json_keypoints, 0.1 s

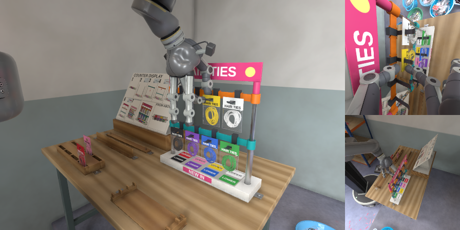R 553 -280 288, 46 -39 -80, -71 39 -59, 12, tips 0 -18 176, 30 121 160, 0 17 178, -30 120 161. Base. Camera -41 -343 375, 93 26 -25, 26 -96 -1
{"arm": {"points": [497.8, -233.5, 384.1, 563.7, -286.0, 297.2, 541.5, -273.6, 278.6], "thumb": [0.0, -18.3, 175.6], "index": [30.3, 121.2, 160.1], "middle": [0.0, 16.5, 177.8], "ring": [-30.3, 119.6, 161.0]}, "base": [0.0, 0.0, 0.000]}

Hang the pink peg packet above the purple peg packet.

{"arm": {"points": [493.8, -231.3, 395.6, 560.0, -283.9, 308.8, 537.3, -271.3, 289.8], "thumb": [0.0, -19.0, 175.5], "index": [30.3, 124.1, 156.7], "middle": [0.0, 16.7, 177.8], "ring": [-30.3, 124.0, 157.5]}}
